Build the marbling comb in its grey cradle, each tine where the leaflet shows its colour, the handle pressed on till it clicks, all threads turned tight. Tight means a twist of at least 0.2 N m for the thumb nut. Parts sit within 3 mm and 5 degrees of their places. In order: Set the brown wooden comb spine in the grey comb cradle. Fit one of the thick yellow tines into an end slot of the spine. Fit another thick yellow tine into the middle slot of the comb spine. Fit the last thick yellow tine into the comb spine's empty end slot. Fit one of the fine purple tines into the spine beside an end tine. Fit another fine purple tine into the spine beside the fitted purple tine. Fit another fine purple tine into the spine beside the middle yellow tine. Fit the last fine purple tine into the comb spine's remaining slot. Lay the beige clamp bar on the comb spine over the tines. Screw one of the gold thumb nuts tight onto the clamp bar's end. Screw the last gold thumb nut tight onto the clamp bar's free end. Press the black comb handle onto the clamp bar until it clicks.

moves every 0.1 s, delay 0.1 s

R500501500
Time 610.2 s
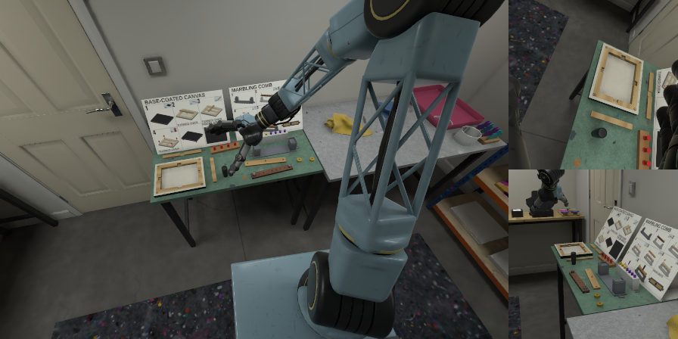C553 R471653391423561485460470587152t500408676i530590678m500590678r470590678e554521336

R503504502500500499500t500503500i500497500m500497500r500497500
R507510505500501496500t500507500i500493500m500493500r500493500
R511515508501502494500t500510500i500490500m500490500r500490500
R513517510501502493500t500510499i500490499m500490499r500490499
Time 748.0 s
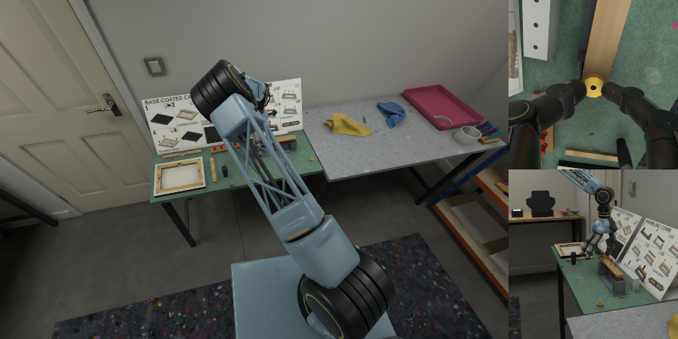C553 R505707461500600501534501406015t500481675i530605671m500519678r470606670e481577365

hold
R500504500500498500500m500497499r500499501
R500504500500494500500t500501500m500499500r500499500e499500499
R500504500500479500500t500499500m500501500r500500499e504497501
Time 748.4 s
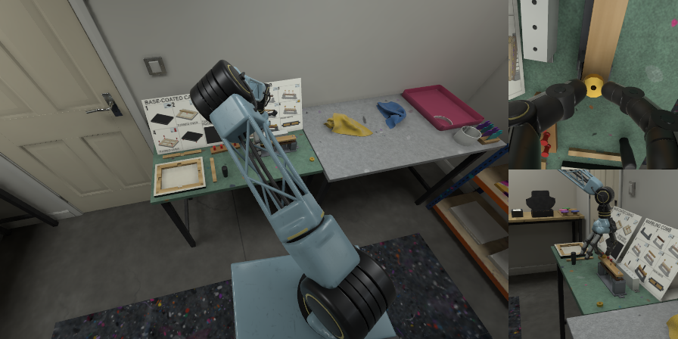C553 R505707461500600501536501407015t500481675i530605671m500520678r470606671e480578364

R500504499500464500500r500501500
R501503500500456500500t500498500
R501503500500455500500t500498500m500501500
R500503500499455500500t500496500m500502500r500499500
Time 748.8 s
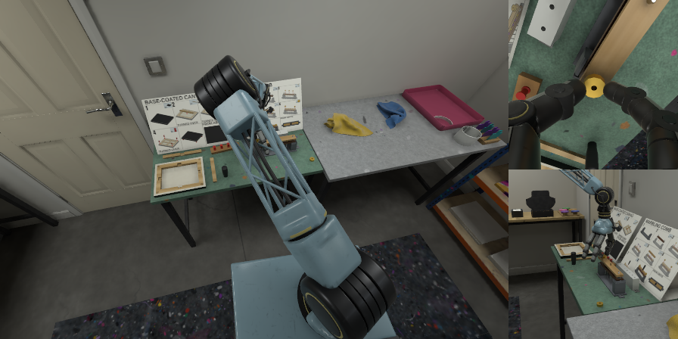C553 R505707460500600501581500442019t500479675i530605671m500522678r470607670e486574366

R500502500500455500500t500492500i500506496m500506500r500505496
R501502500500456500500t500491500i500513491r500512492
R500501499500457500500i500515489r500514490
R500500500500457500500t500498501i500512491m500501500r500511491
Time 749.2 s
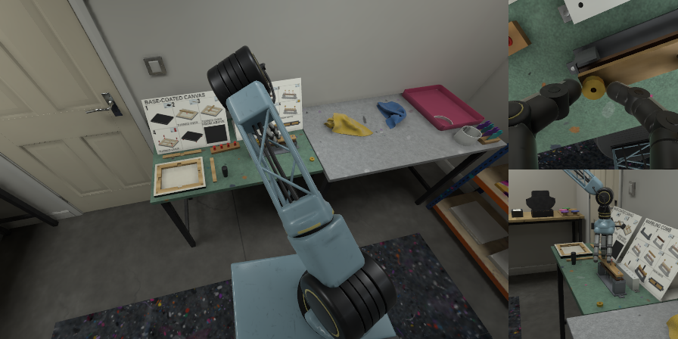C553 R505707460500600501600500496031t500472675i530613666m500527678r470615665e494570368

R500500500500456500500i500508494m500499500r500506495
R500501500500456500500t500501500i500505496r500503498e516493504
R500501500500457500500r500503497
R500501500500457500500r500504496
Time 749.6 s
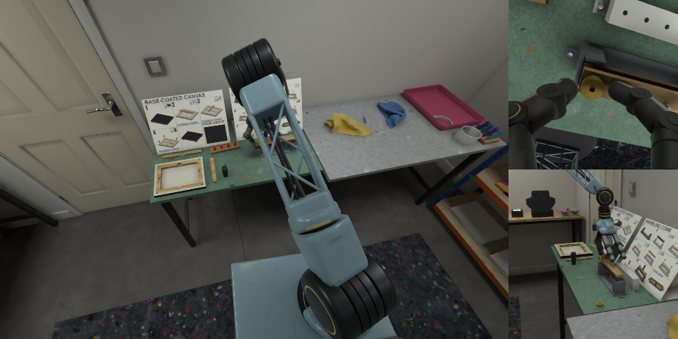C553 R505707460501600501582499558032t500471676i530624658m500526678r470621661e501567370

R501500500500456500500
R501501500499456500500
R500501500499457500500
R500501500500457500500
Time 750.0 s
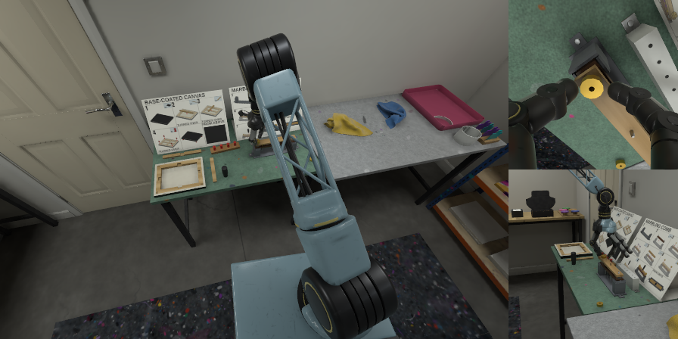C553 R505707461501600500530499595031t500472676i530624657m500526678r470624657e509565372

R500500500500457500500
R500500499500457500500
R500501500500457500500
R500502500500456500500
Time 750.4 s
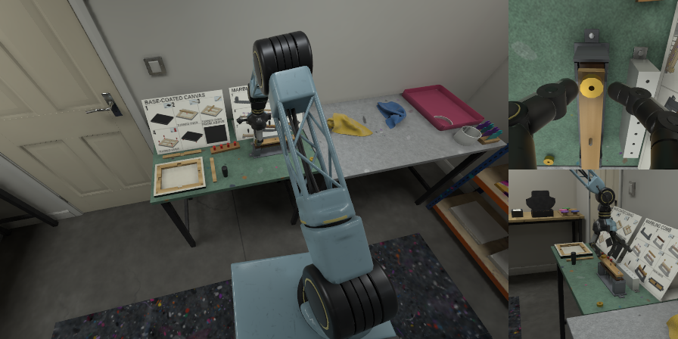C553 R505707460501600501459499591031t500472676i530624657m500526678r470624657e518563373

R500501500499456500500
R500501500499457500500
R500501500500457500500
R500501500500457500500
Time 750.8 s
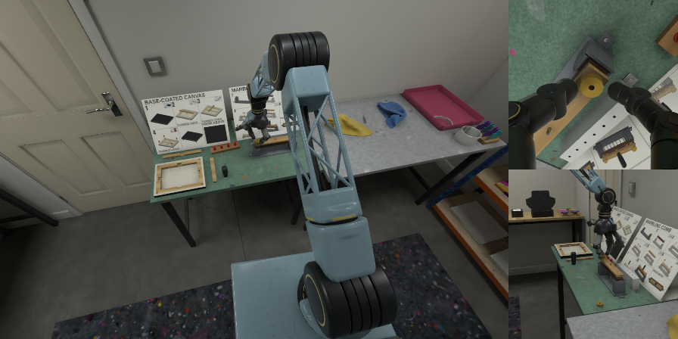C553 R505707460501600500416500554031t500471676i530624657m500526678r470624657e527563375

R500501499500457500500
R500501500500457500500e518500503
R500501500500457500500
R500501500500456500500
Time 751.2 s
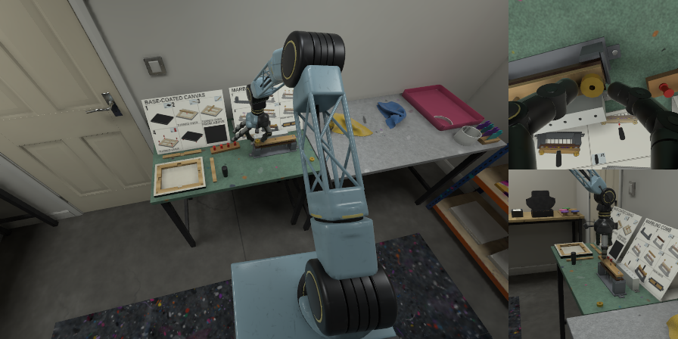C553 R504707460501600501401501485031t500471676i530624657m500526678r470624657e534564377

R501501499499456500500
R501500500499457500500
R500501500500457500500
R500502500500457500500
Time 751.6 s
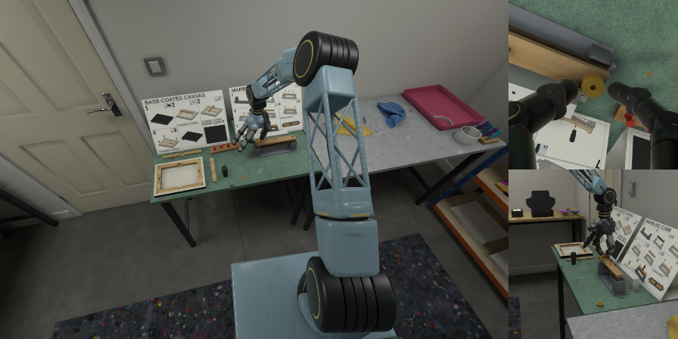C553 R505707460501600500425501433031t500471676i530624657m500526678r470624657e543567379

R500501499500457500500t500501500m500498500
R500500500500457500500t500504500m500495500
R501501500500457500500m500495500
R501502500500457500500t500504500m500495500
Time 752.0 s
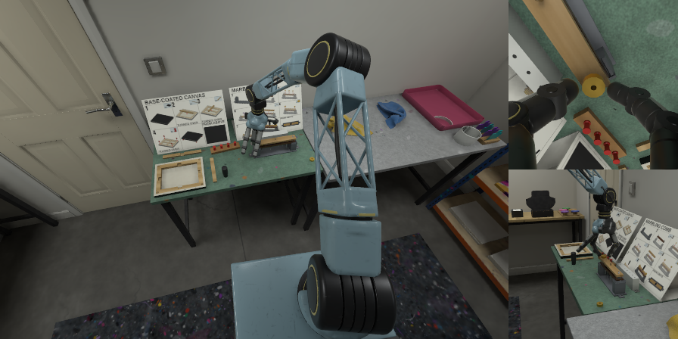C553 R505707460501600501481501402027t500473676i530624657m500523678r470624657e551569380

R500502500499459500500t500504500m500495500
R500500501500474500500t500504500m500500499
Rt500504500m500500499
Rt500501500m500496499
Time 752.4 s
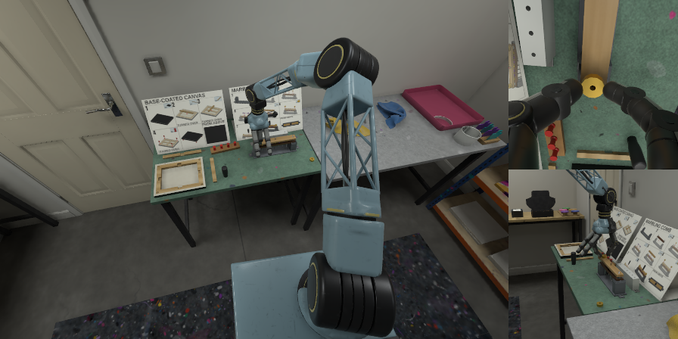C553 R505707460501600501528501404021t500477676i530624657m500521678r470624657e556572381

Rt500502499i500497502m500491498r500495504
R500502500500503500500i500494505r500493506
R500502500500517500500t500502499i500493506r500492506
R500502500500532501500t500503499i500492506m500495499r500492506
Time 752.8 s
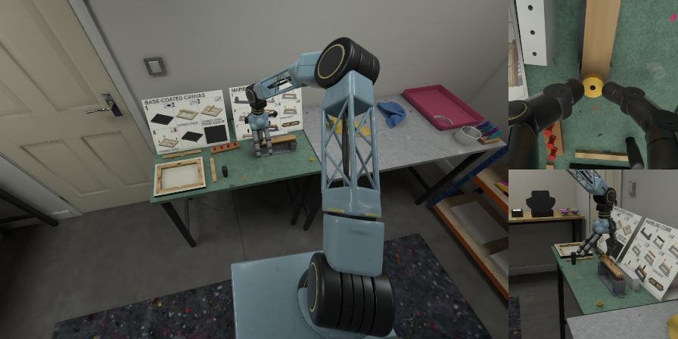C553 R505707460501600501518501402017t500478675i530620661m500519678r470618662e554571381

R499502500500540501500i500492506r500492506
R499502500500541500500i500495503
R500502500500541500500i500495503r500493504
R500502500500541500500i500495503r500494504
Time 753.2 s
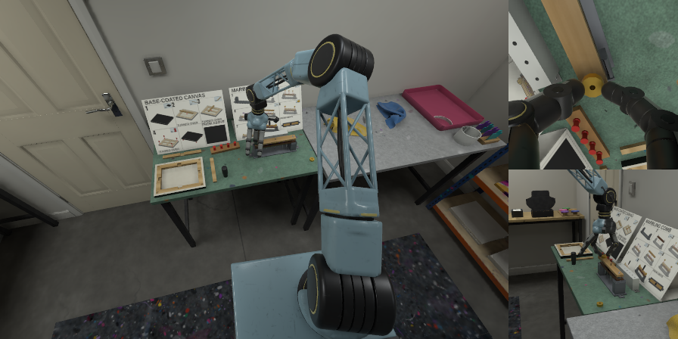C553 R505707460500600501459501409017t500479675i530611667m500519678r470610668e548568380

R500501501500541500500i500494504m500495498r500495503
R500502501500541500500
R500502500500541500500
R500502500500540500500
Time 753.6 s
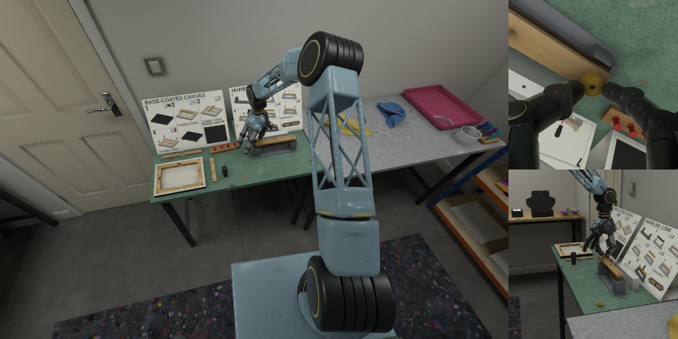C553 R505707460500600501414500449017t500479675i530606671m500519678r470606671e540565378

R500502500500540500500
R500502500500541500500
R500502500500541500500
R499502500500540500500e478496494
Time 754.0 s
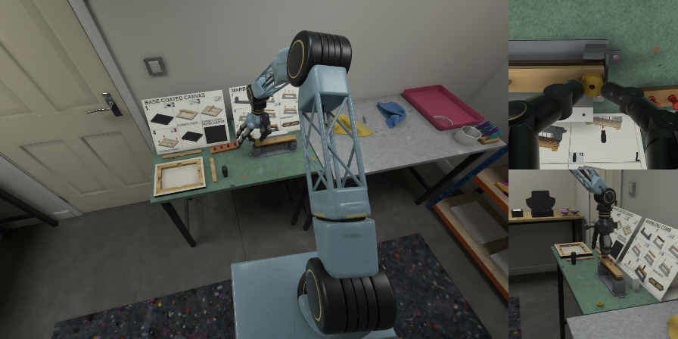C553 R505707460500600501400500500016t500479675i530605671m500518677r470606671e533564377

R499502500500540500500
R500502499500541500500
R500502499500541500500
R500502500500541500500
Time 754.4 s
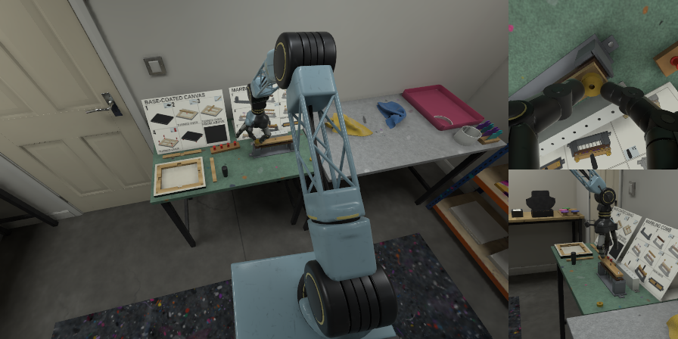C553 R505707460500600501422500563016t500478675i530605671m500518677r470606671e524563375

R500502500500541500500
R500502500500540500500
R499502499500540500500
R499502500500538500500
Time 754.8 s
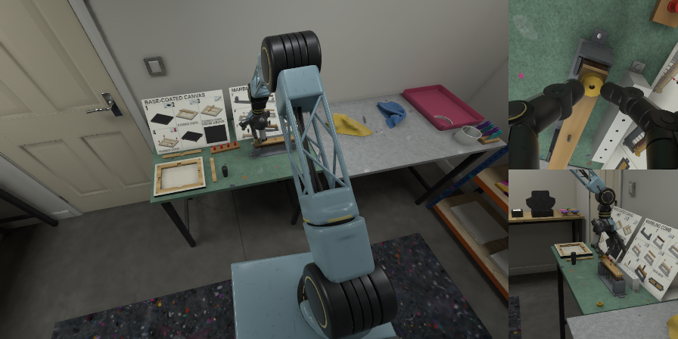C553 R505707461501600501465500594016t500478675i530605671m500518677r470606671e516563373

R500502500500524500500
hold
R500502500500501500500m500496499
hold
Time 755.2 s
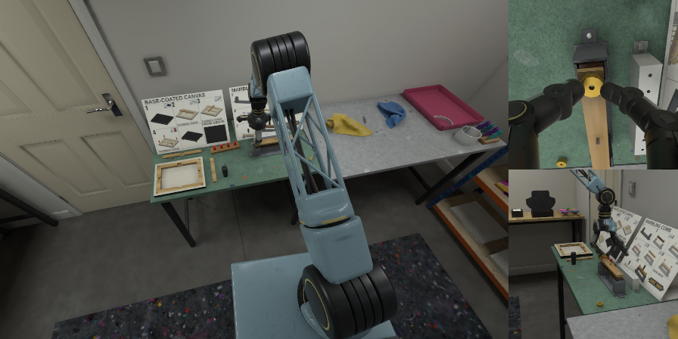C553 R505707461501600500493500600016t500478675i530605671m500518677r470606671e513564373

hold
Rt500502500m500497500
Rt500501500m500499500
Rt500499500m500501500
hold
Rt500499500m500501500
Rt500498500m500502500
Rt500496500m500504500
Rt500492500i500506496m500509500r500506496
Rt500492500i500512491m500507500r500512492
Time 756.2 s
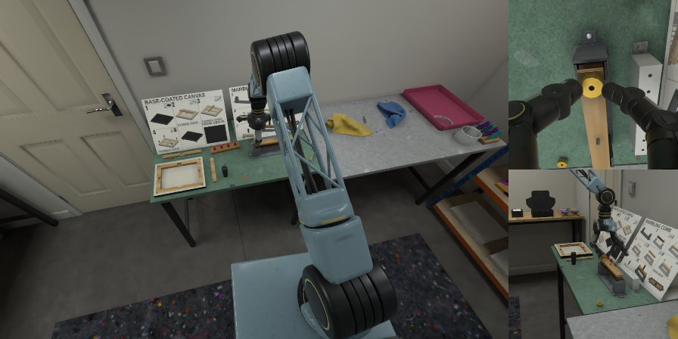C553 R505707461501600500494500600022t500475675i530605671m500521678r470606671e513564373

Rt500495500i500515489r500513491
R500501500500499500500t500499500i500512491r500511492
R500501499501494501500i500508494r500508493
R500501499502488501500i500505496r500506495
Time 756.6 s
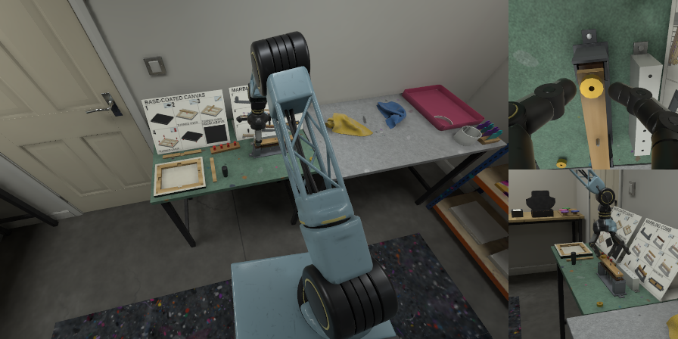C553 R505707461501600500492500600034t500469675i530621660m500527678r470619661e514564373

R501501499502482501500
R500501499502477501500
R500501499503475501500
R501501499503476501500
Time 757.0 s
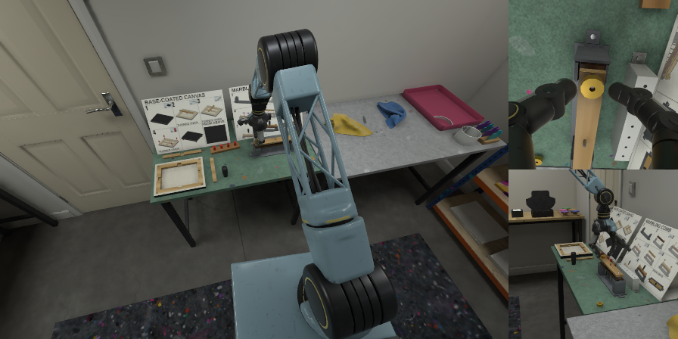C553 R505708460499600503464496593034t500470675i530624657m500527678r470624657e520561373

R500503499502481501500
R500505500502487501500
R500506500501493500500
R501504500500497500500t500501500m500499500
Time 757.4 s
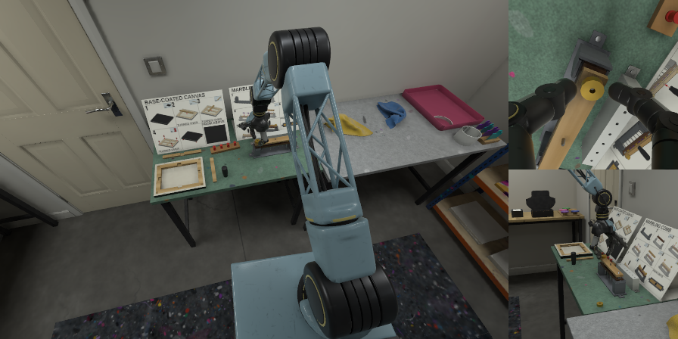C553 R505709460496600506442493581034t500470675i530624657m500527678r470624657e524561373

R500503500t500504500m500496500
hold
R500501499t500504500m500496500
Rt500504500m500496500
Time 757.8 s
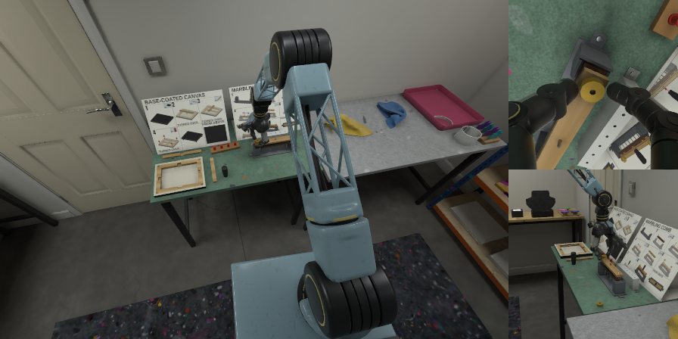C553 R505709460496600506441493580027t500473675i530624657m500524678r470624657e524561374

Rt500504500m500496500
Rt500501500m500501500
Rt500509497i500498502m500486495r500497503
Rt500519493i500493506m500470487r500494505
Rt500527488m500460479r500493506
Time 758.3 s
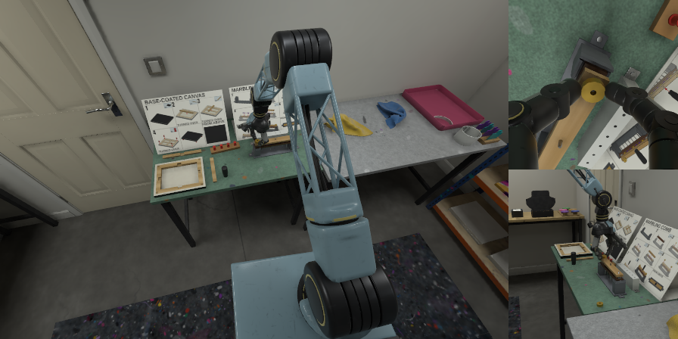C553 R505709460496600506441493580021t500476675i530622659m500521677r470622659e524561374

R500501500500501500500i500492506r500492506
R500501500500507500500t500526488i500492506m500460479r500492506
R500501500500513500500i500492506r500492506
R500501500500517500500t500525489i500492505r500492505
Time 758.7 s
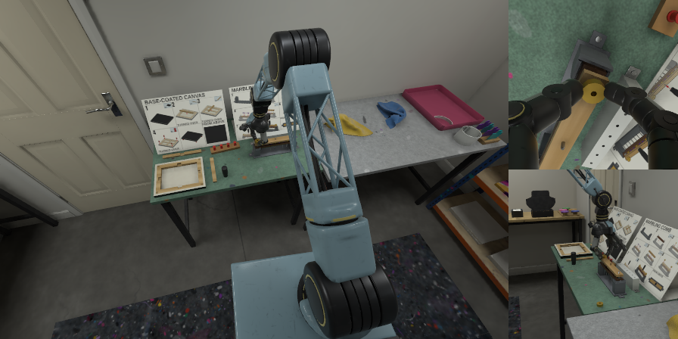C553 R505710460497600506451493587019t500478675i530611668m500520677r470612667e522561373

R500501500500518500500i500492505r500492505
R500501500500517500500i500492505r500492505
R500501500501516500500t500523490i500492505m500463481r500492505
R500501500501510500500t500518493i500492505m500470487r500492505
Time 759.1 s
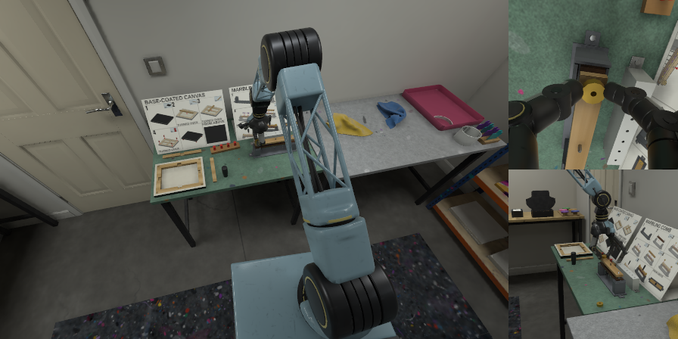C553 R505710460498600507472493596020t500477675i530603673m500521677r470603672e518561372

R500501500500504500500t500516494i500495502m500473488r500493504
Rt500519493i500498501m500469486r500496502
Rt500522491m500465483r500499500
R500501500500501500500t500526489i500498500m500460479
R500501500500507500500i500499500r500499500
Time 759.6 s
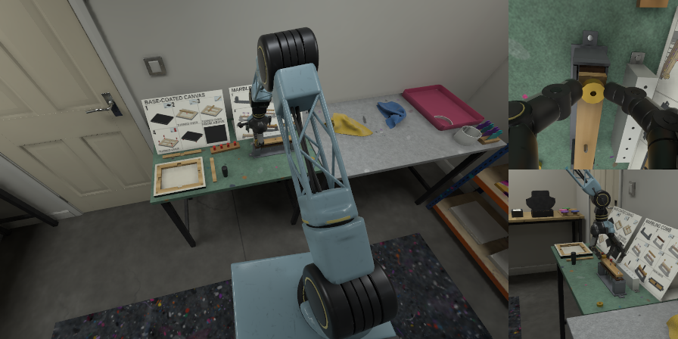C553 R505710460498600507475493597020t500477675i530598675m500520677r470597676e517561372

R500502500500514500500i500499500r500498501
R500502500500517500500i500498501r500497501
R500501500500518500500
R501501500500518500500
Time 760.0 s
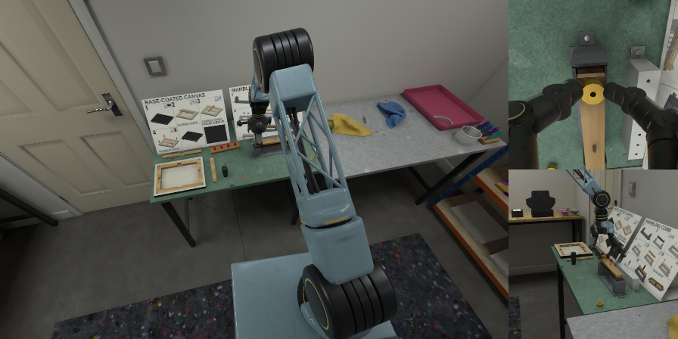C553 R505710460500600507497493600018t500478675i530595676m500520677r470594677e513562371

R501502499500516500500e484501495
R501502499500510500500
hold
hold
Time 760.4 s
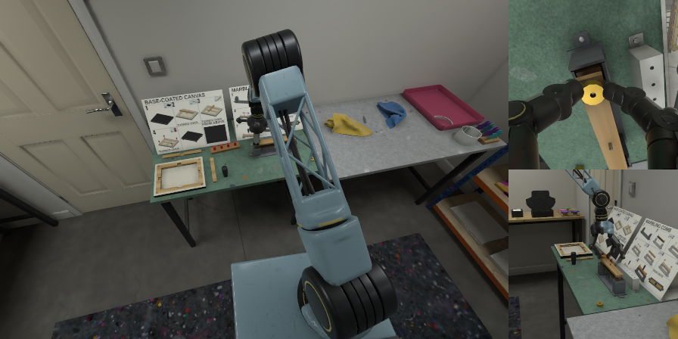C553 R505709460501600507512493599018t500478675i530595676m500520677r470594677e509563370

hold
Rt500519492m500470486
Rt500507498m500489497
Rt500499500m500500501
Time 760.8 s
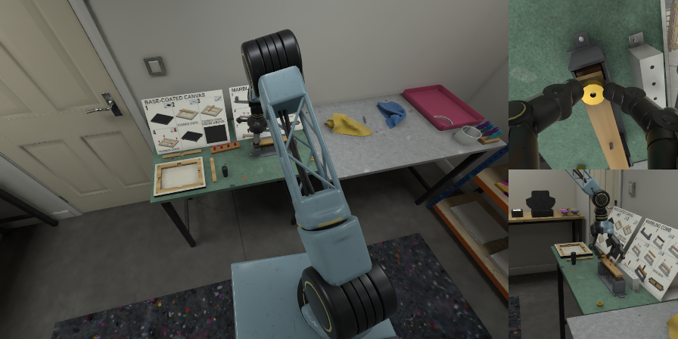C553 R505709460501600507512493599018t500478675i530595676m500520677r470594677e509563370

Rm500500499
R500502500t500499500m500500499
Rt500499500m500500499
Rt500497500m500501500
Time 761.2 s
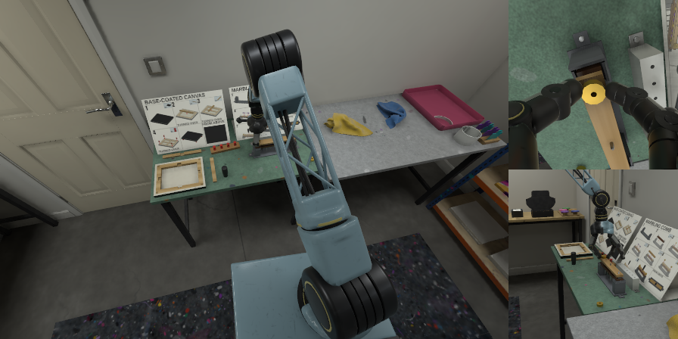C553 R505710460501600507512493599023t500476675i530595676m500523678r470594677e508563370

Rt500495500m500503500
Rt500495500
Rt500495500
R500501500500499500500t500498500
R501501500500494500500i500511494m500501500r500512494
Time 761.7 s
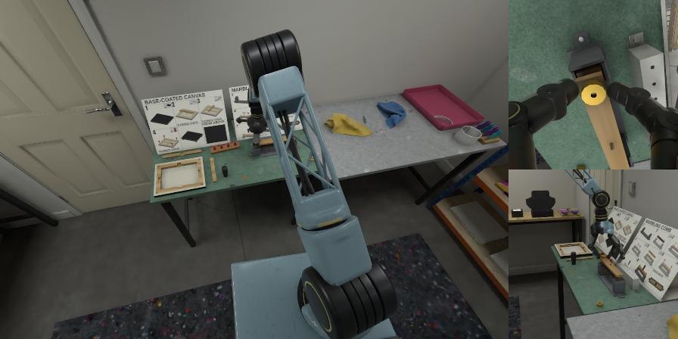C553 R505710460501600507512493599031t500471675i530595676m500525678r470594677e508563370

R501500500500488499500i500517491m500501500r500519489
R501500500500482500500t500500501i500520488m500502501r500523486
R500500500500477500500i500516489r500518488
R502500500500474500500i500513490m500501500r500511492
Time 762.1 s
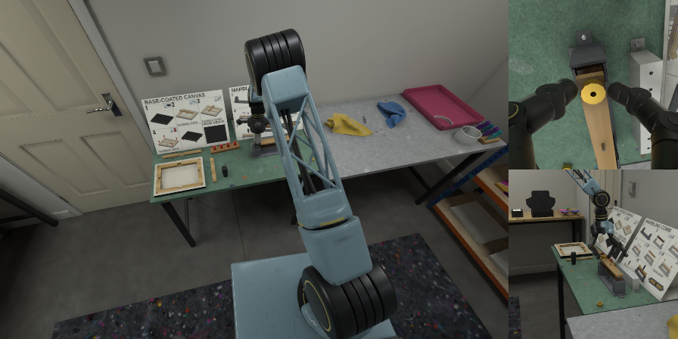C553 R505710460500600507492493599032t500471675i530612667m500527678r470614665e513562371

R501500500500472500500i500510492r500507494
R501500500500473500500
R500500500500476500500r500503497
R500500500500482500500
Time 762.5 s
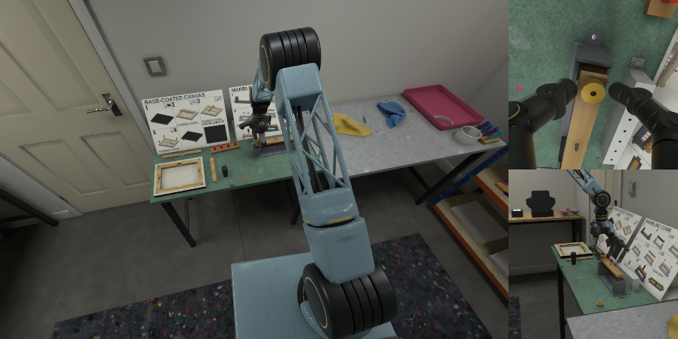C553 R505709460498600507454493588033t500471676i530624658m500527678r470623658e521561373

R500501500500488501500t500502500i500501499m500499500r500501499
R500501500500494501500t500505500m500496500
R501501500t500505500
Rt500505500m500496500r500501500
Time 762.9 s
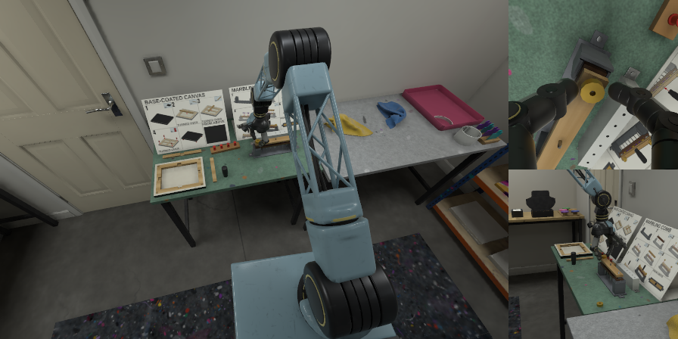C553 R505709460496600506440492580028t500473676i530625657m500525678r470624657e523561373

Rt500505500m500496500
Rt500505500m500496500
Rt500501500m500499500
Rt500510496i500497503m500485494r500498502
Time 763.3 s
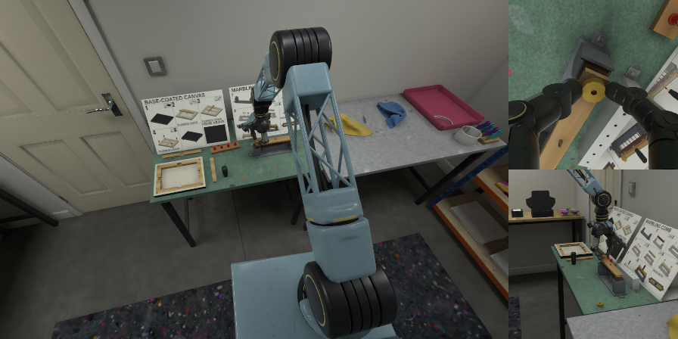C553 R505709460496600506441492580022t500477676i530625657m500522678r470625657e524561373

Rt500520491i500493506m500470486r500494505
Rt500528487i500493506m500459478r500492507
R500501500500501500500i500492506m500461479r500492506
R500501500500506500500i500492506m500461479r500492506
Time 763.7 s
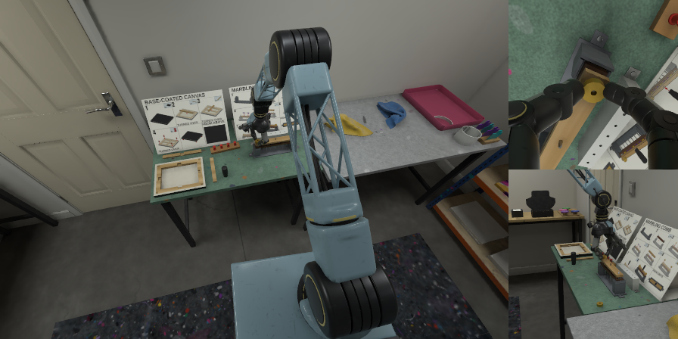C553 R505709460496600506441492580018t500479675i530618663m500520677r470618663e524561373

R500501500500511500500i500492506r500492506
R500501500500513500500i500492505r500492505
R500501500500514500500i500492505r500492505
R500501500500515500500i500492505r500492505
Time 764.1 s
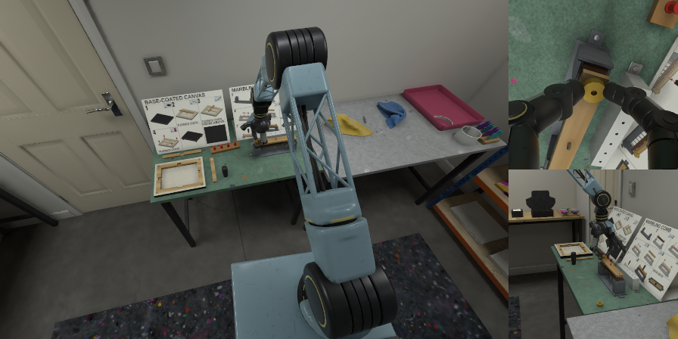C553 R505709460497600507458492591018t500479675i530607670m500520677r470607670e520561373

R500501500500514500500i500492505r500492505
R500501500500509500500
hold
hold
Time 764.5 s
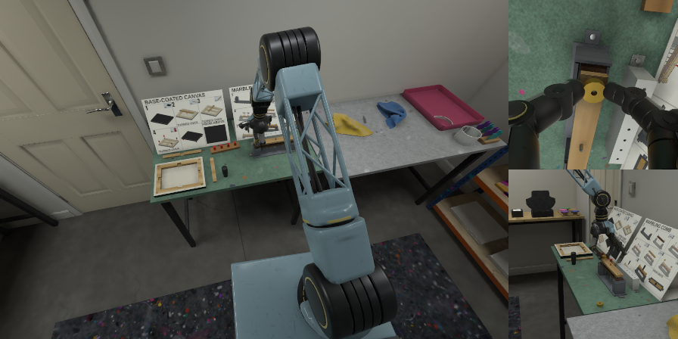C553 R505709460498600507468493594018t500479675i530600674m500520677r470600675e518561372

R500501500500506500500
R500502500500512500500
R500502500500515500500
R500501500500515500500
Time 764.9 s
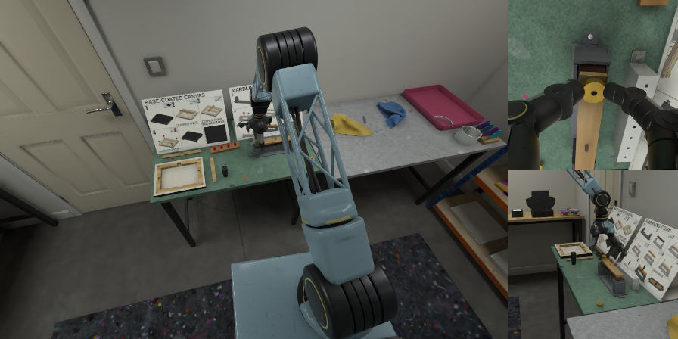C553 R505709460499600507483493598018t500479675i530600675m500520677r470600675e516561372

R500502500500515499500
R500502500500514499500
R500501500500509500500
hold
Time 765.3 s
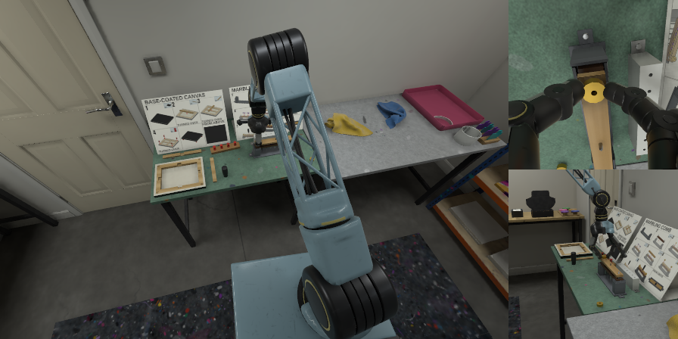C553 R505709460500600507498493600018t500479675i530600675m500520677r470600675e512562371

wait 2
Rt500514495m500479492
Rt500499500m500499500
Rm500501500
hold
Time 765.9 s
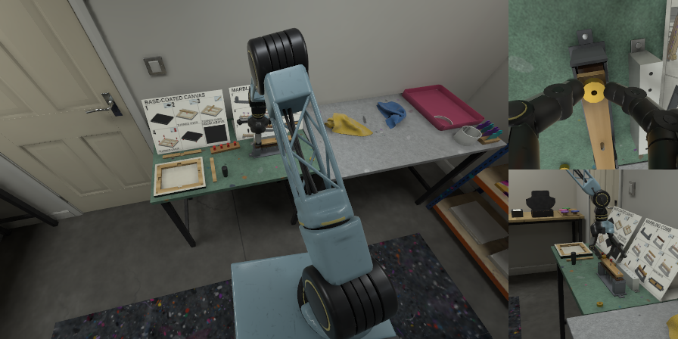C553 R505709460500600507498493600022t500477676i530600675m500522678r470600675e512562371

Rt500500499
Rt500499500m500500499
Rt500495500i500502499m500504500r500502499
Rt500493500i500513492m500506500r500513492
Rt500493500i500515491r500514491
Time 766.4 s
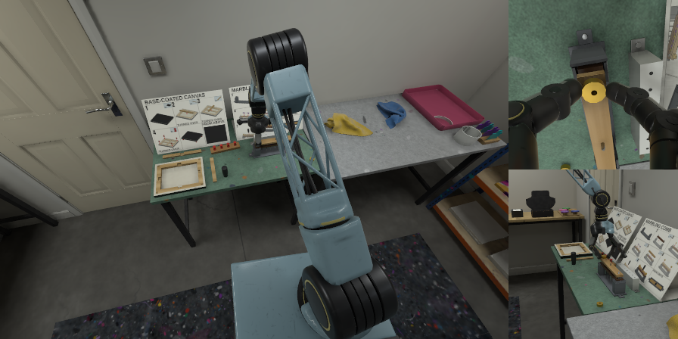C553 R505709460500600507499493600029t500473675i530603673m500526677r470603673e512562371

Rt500497500i500514491m500502500r500513491
R500501500500497500500i500511492m500500501r500512491
R500501500500490500500i500507494r500511491
R501501500500482500500i500505496r500509493
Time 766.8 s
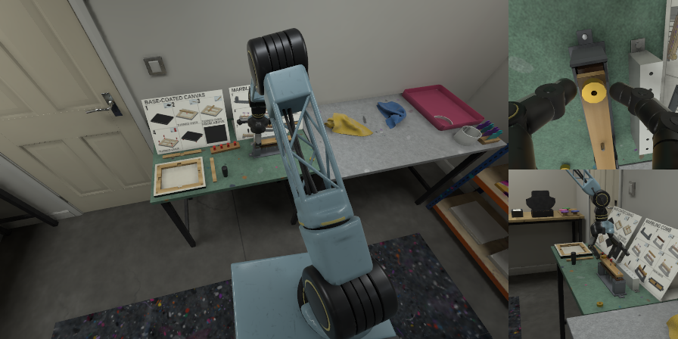C553 R505710460500600507493493599035t500470675i530618663m500528678r470619662e513562371

R501501500500476500500i500505496
R500500500500473500500
R500500501500473500500i500505496r500501499
R500500501500476500500
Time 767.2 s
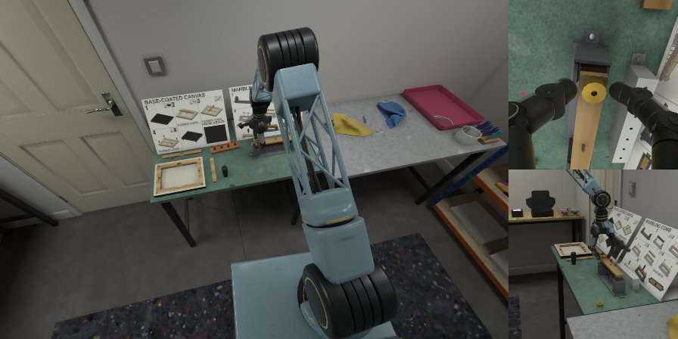C553 R505709460498600507461493592034t500470675i530622659m500528678r470624657e520561373

R500501501500482500500
R500501500500489500500t500503501m500496500
Rt500504501m500494500
Rt500504500
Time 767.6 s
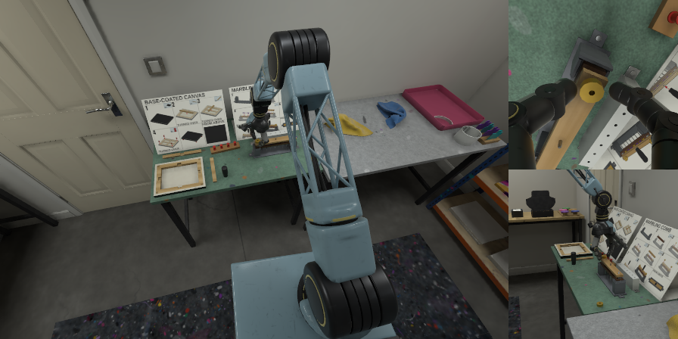C553 R505709460497600506440493580030t500472676i530623659m500525678r470625657e523561374

R501501500t500505500m500494500
Rt500501500m500494500
Rm500498500
Rt500510496i500500499m500484493r500497503
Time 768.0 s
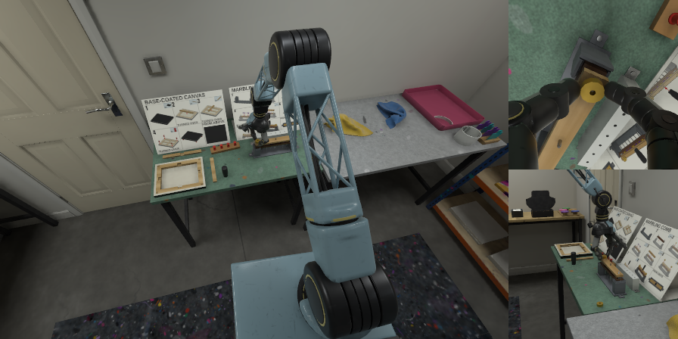C553 R505709460497600506441493580024t500474676i530623659m500521679r470625657e523561374

Rt500521491i500497503m500470485r500493506
Rt500529487i500493505m500459477r500493506
Ri500493506m500460478r500492506
R500501500500503500500i500492506r500492506
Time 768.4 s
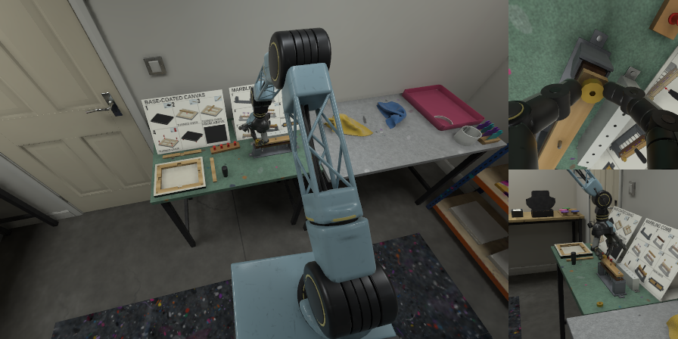C553 R505709460496600506441493580020t500477675i530615665m500520678r470616664e523561374

R500501500500508500500t500526489i500492505m500459477r500492506
R500501500500513500500i500492505r500492505
R501501500500515500500i500493504r500492505
R501501499500515500500i500492505r500492505
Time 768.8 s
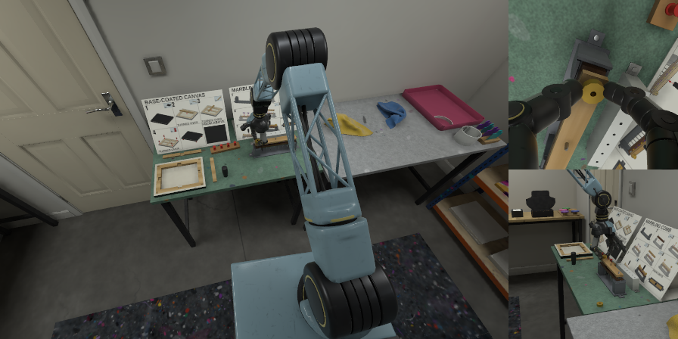C553 R505709460497600507456493590019t500477675i530606671m500520678r470607670e521561373

R501501499500514500500i500493504r500492505
R501501500500511500500
R502501501500506500500
Ri500497501
